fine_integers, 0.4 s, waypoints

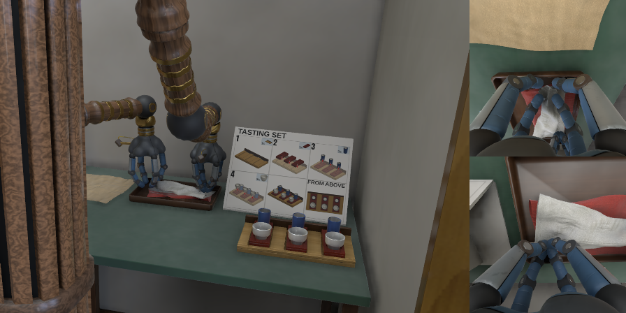R 753 -226 28, 0 0 -100, 71 70 0, 0, tips 0 -8 179, 11 0 180, 0 7 181, -11 -1 180. L 710 -13 40, 0 -6 -100, 71 71 -4, 33, tips 0 26 179, 26 0 179, 0 -26 178, -26 0 179. Base. Camera -776 -558 617, 95 14 -28, 17 -98 6
75344,-22593,2827,12090,28993,41,0,0,-797,17930,1058,-20,18025,-13,724,18073,-1070,-52,18019,71021,-1350,3957,11904,28801,-787,3295,0,2613,17918,2602,2,17905,4,-2642,17844,-2639,-36,17853,0,0,0

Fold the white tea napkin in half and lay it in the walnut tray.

75261,-22534,2665,12009,29106,74,0,0,2169,15846,-3188,8,14554,-18,-3554,14651,3154,-12,14643,71025,-1214,4502,11853,28674,-1216,3290,0,2584,17984,2708,-10,17822,16,-2624,17845,-2713,-17,17862,17,17,7
